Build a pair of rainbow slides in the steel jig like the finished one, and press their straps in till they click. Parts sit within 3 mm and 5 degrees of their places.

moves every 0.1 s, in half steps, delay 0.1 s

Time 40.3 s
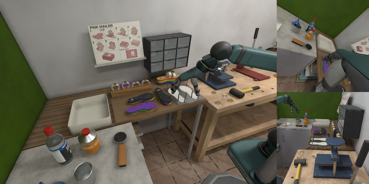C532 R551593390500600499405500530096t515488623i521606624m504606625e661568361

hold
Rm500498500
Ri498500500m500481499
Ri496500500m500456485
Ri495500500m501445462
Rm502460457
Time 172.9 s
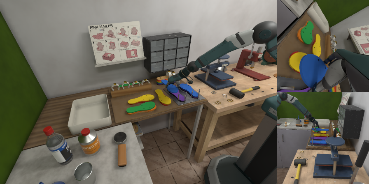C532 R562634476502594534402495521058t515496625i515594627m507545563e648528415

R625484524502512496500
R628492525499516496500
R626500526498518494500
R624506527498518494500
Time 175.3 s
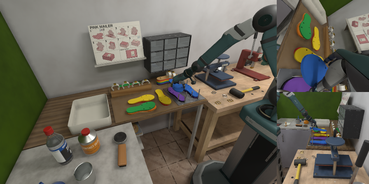C532 R560632468514594532408500539055t514499626i516592627m507545563e618517397

B539500502
B527500501
Rt501507501 B514500501
hold
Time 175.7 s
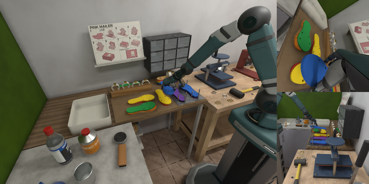C532 R546632463514593533408500539055t514499626i516592627m507545563e606517393

hold
hold
hold
hold
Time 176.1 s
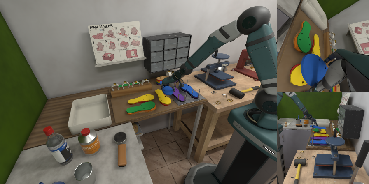C532 R546632463514594532408500539054t515500626i516592627m507545563e606517393

hold
R500504500
R500526500498502501500
R501552502
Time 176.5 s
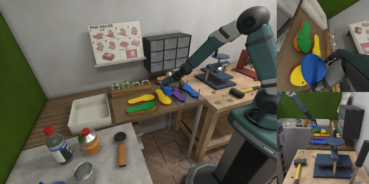C532 R546633463514594532408500539054t515500626i516592627m507545563e605518394

R505578504498504501500
R505592504497506502500
R503584501
R500566500
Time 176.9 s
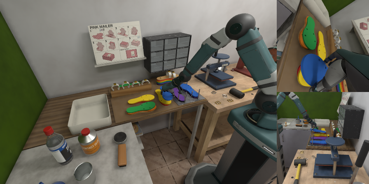C532 R546650463514594530409500542054t515500626i516592627m507545563e598526403

R499546498
R499530498
R500518500
R500512500
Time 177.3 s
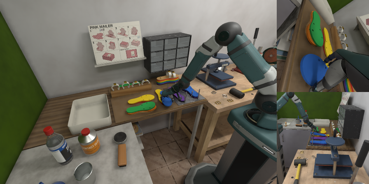C532 R546659463514594530409500542054t515500626i516592627m507545563e594531407

hold
Rt501505501i500494501
hold
hold
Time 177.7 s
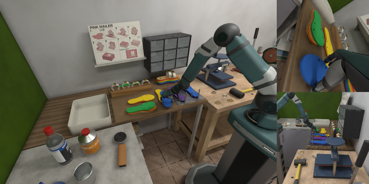C532 R546660463513594530409499542054t515499626i515592627m507545563e594531407

Rt500504500i500495500
Rt499501500i500498500
Rt499499500i500501500
Rt500497500i501503500
Rt500496500i500505500
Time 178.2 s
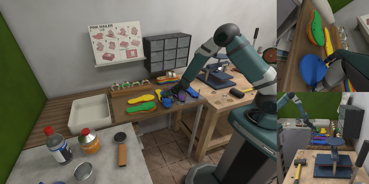C532 R546660463513594530409499542057t515497626i514593627m507545563e594531407

Rt501493498i501510498m500499505
Rt500493498i501512497m500498507
Ri502512496m500499507
Rt500497499i502509497m500500506
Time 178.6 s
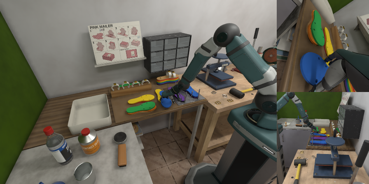C532 R546660463514594530409500542069t515490624i515605624m507543570e594531407

Ri500502499
R500496500
R500482500t500499500i499499500m500500501
R500466500497504499500t500501500i500497501
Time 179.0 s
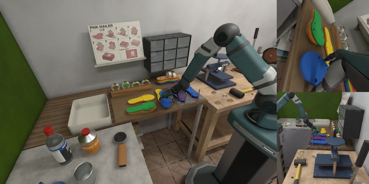C532 R546657463514594530409500542072t515488623i515607623m507543574e595530407

R501458502482520505500
R500460507467540507500
R499470510458552508500
R501480509455558508500
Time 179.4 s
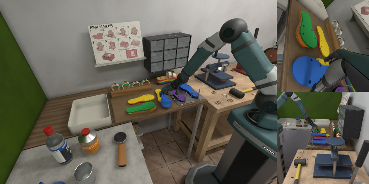C532 R546651463514599506422507562069t515489623i516604624m507543574e598526404

R501484509457562507500
R501486509458564506500
R503488508461564502500
R504492507461566499500
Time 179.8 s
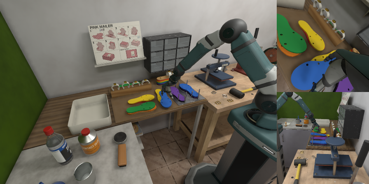C532 R546648464504596471457528586069t515489623i516604624m507543574e599528407

R504492507465566497500
R503492505468568495500
R502494503468568492500
R502494503471568488500
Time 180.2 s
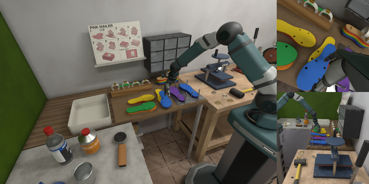C532 R546646464487585450503551586069t515489623i516604624m507543574e598531410

R504494502472568487500
R504494502475570483500
R503496501477570479500
R500496500479568475500
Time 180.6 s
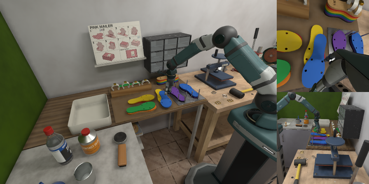C532 R546644464469578446549562561069t515489623i516604624m507543574e595536414

R499494498483568473500
R501494497485568469500
R499494498487566465500
R497494499488564463500
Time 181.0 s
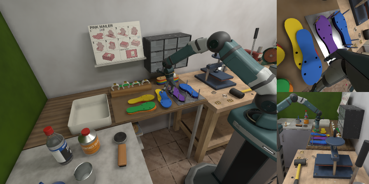C532 R546643464461580454583552520069t515489623i516604624m507543574e591542417

R496494498490562459500
R496494498495560456500
R495496496497558452500
R496496498499554451500
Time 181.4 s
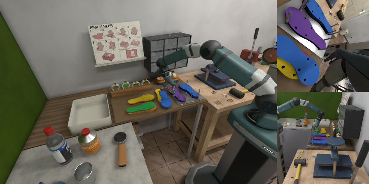C532 R545642464471590466595522477069t515489623i516604624m507543574e585554421

R494498499500542457500
R496500501501530468500
R500500500501516483500
hold
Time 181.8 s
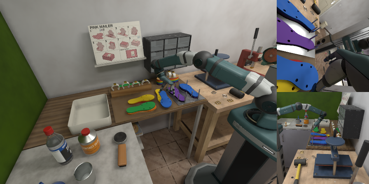C532 R545642464486595472589500455069t515489623i516604624m507543574e581565423

hold
hold
hold
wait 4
R499520498502502499500
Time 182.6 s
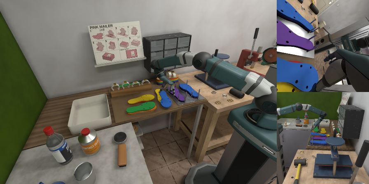C532 R545642464486595472589500455069t515489623i516604624m507543574e581565423

R501542497
R499562496502502499500
R499568496504502499500
R499560496
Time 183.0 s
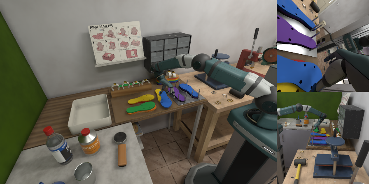C532 R545652464486595474589500454069t515489623i516604624m507543574e580570424

R501544497
R500526500500500500500
R500514500
hold
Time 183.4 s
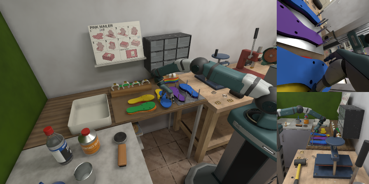C532 R545660463486596475588500453069t515489623i516604624m507543574e579574425

R500502500
hold
Rt501507501i500491501
hold
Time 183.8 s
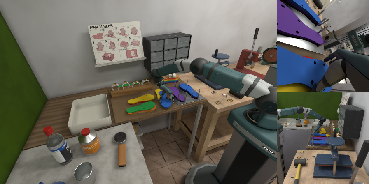C532 R545660463486596475588501453067t514490623i516602625m507543574e579574425

hold
Rt501502502i500497501
Rt501506503i500492502m500500499
Rt501510503i500488502m500500497
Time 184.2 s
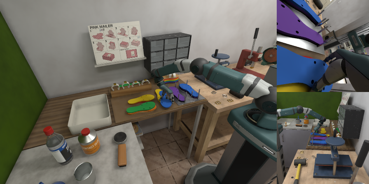C532 R545660463486596475588501453063t515492624i516596625m507543574e579574425

Rt501511502
R499500498t501512503m500500497
R499496498i500491501m500500497
Rt501512502m500500497
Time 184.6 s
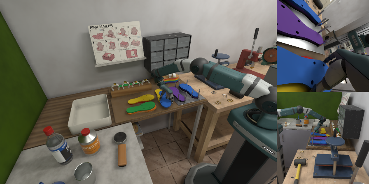C532 R545660463486596475588501453060t515494625i516594626m507543570e579574425

Rt500511502m500500497
hold
Ri500490501m500500497
R501498497
R501482497
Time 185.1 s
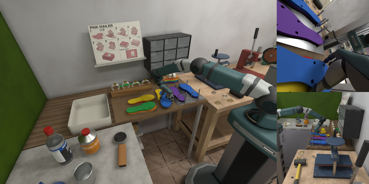C532 R545659463486596475588501453058t515495625i515593626m507543566e579573425

R499460498m500501498
R497446499501498502500
R493442500500492507500
R476454499496472524500
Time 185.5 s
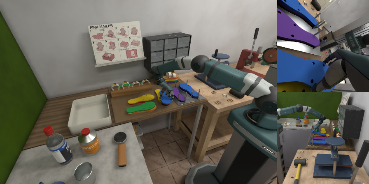C532 R545651463485596475589502454057t515496625i515593626m507544563e580566423

R460468500495452539500
R450480499497440547500t499507501m500501499
R445482500500434548500
R445484500501432545500
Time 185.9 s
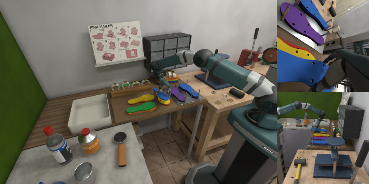C532 R535644463470588464595528488057t514497625i515592626m507545563e581558419

R446486502503432541500
R443486501506430539500
R443484501508428538500
R443486501510428534500
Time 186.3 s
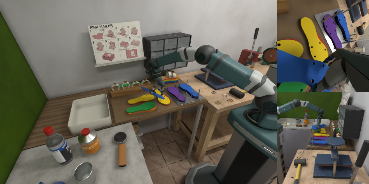C532 R523641462467579449577554535056t514497625i515592626m507545562e580554416

R443486501512426530500
R442486499514426529500
R441484498517426527500
R442484495520426523500
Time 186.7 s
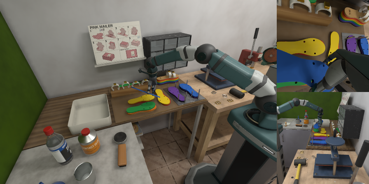C532 R511638462481578441533562571056t514497625i515591626m507545562e578552413

R442484495521426522500
R442486495525426520500
R442486495528426518500
R442484492529426515500
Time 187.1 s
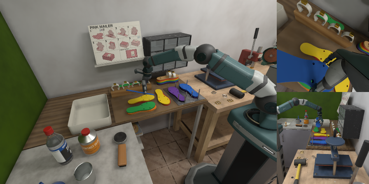C532 R499635461499586449480550584056t514498625i515591626m507545562e575552409

R441484490532428513500
R443486489534428511500
R445486488537428509500
R445484488540430510500
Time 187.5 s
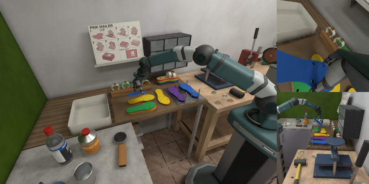C532 R488632460513596475433527569055t514498625i515591626m507545562e572552406

R444486487542432509500
R445486486545434507500
R448488486547438506500
R459490488538450504500
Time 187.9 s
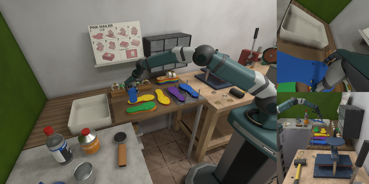C532 R476629459511599513406506533055t514498625i515591626m507545562e570550401

R471494492530464502500
R483498496516482502500
R493498497506494501500
hold
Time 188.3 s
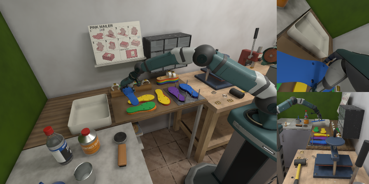C532 R470628459504595532401501512055t514498625i515591626m507545562e570550400

hold
Rt499506501i501492501
B494500499
B485500498
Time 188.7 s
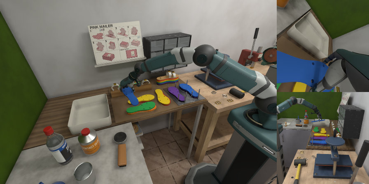C532 R470628459504595532401500512055t513498625i516590627m507545562e570550400

B474500496
B464500495
B454500493
B447500492
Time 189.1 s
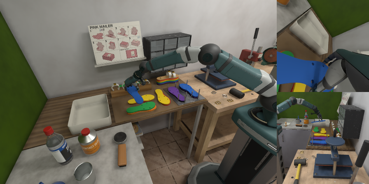C532 R483628465505595532401501513055t513497625i516590627m507545562e585550405

B441501491
Rt501507501i500494500 B436501490
B432501491
B431500492
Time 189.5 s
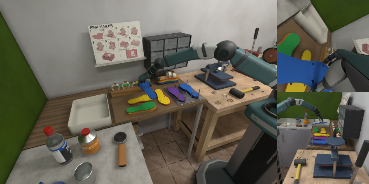C532 R510628477506595532401500516055t513498625i516590627m507545562e611550415

B433500492
B435501490
B439501490
B445500493
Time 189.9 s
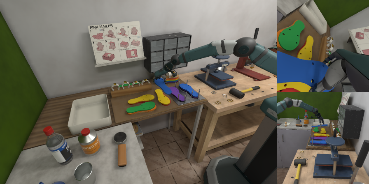C532 R541628490506595532402500519054t514498625i516590626m507545562e639550425

B453500495
Rt501506501i500492500 B462500494
B472500495
B482500498
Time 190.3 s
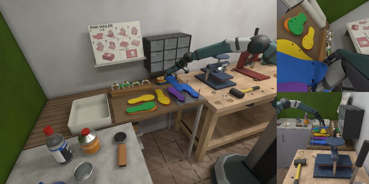C532 R561628497507595532402500520054t514498625i516590626m507545562e656550430

hold
hold
hold
hold
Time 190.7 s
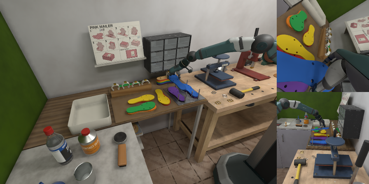C532 R564628498507595532402500520054t515498625i516589626m507545562e658550431

hold
hold
hold
hold
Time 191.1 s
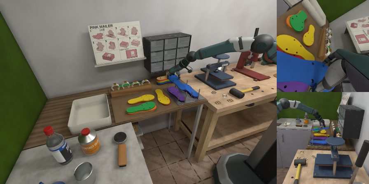C532 R564628498507595532402500520054t515498625i516589626m507545562e658550431

hold
R508514504498504501500
R515532509496506501500
R519546511496508501500
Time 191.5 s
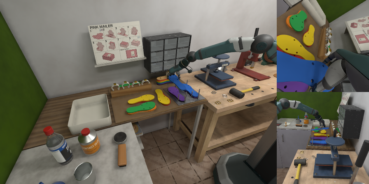C532 R565630499507595531402500522054t515498625i516589626m507545562e658551431

R520548512496508501500t499507500
R513542507
R505536504498502501500
R500538500t500508501i500491500
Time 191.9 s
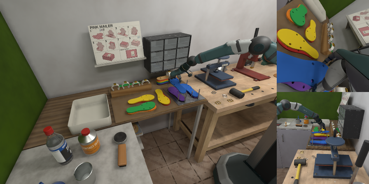C532 R568639500508596528404500526054t514498625i516589626m507545562e658554433

R500544500
R502556499500500500500
R500562500t501509501
R500554500
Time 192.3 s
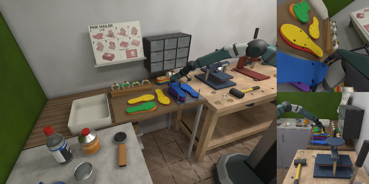C532 R568650500508596528404500527054t514498625i515588626m507545562e656560435

R500540500
R500526500
R500516500t500507500i500494500
R502508499t500502500i500498500
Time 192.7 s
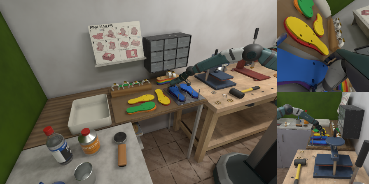C532 R568658501508596528404500527053t514499625i515589626m507545562e655563436

Rt500498500i500501500
Rt501496500i501502500
Rt501495500i501504501
Rt501492498i501515498m500499505
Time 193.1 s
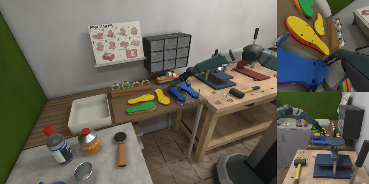C532 R568658500507596528404500527057t514496625i515591626m507545562e655563436

Rt501493499i501517497m500498507
Rt501496499i501515495m500499508
Rt500499500i500503499m500500506
R500498500i499497501m500500505
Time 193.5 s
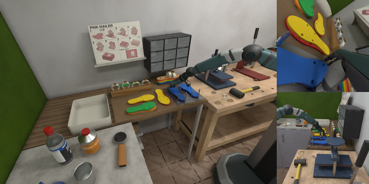C532 R568659500508596528404500527072t515489623i516608623m507544570e655563436

hold
hold
hold
hold
R500480500
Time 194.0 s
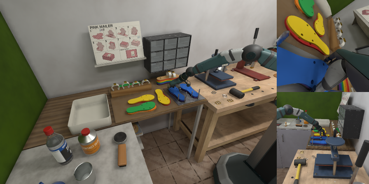C532 R568658500508596528404500527070t515489623i515604624m507543574e655563436

R500460500t500509501i500494501
R506446498498504501500t500515501i500487501
R516442498495510506500i500488500
R541434504485530517500t500504500i500493499
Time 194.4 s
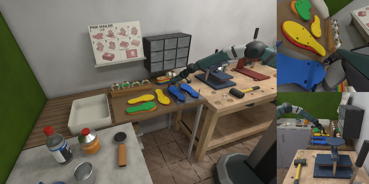C532 R569648500507596526405499530050t515502625i515591626m507543574e657556434

R565430508475550527500t500502500
R578432513470560533500
R578442515470560533500
R564456514475548527500
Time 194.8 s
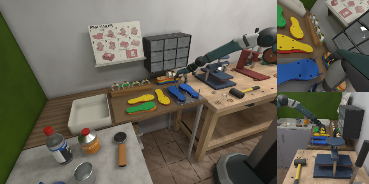C532 R584634502491599507426488566048t515504625i515590625m507543574e669539432

R545470513482536519500
R525484509490520510500
hold
hold
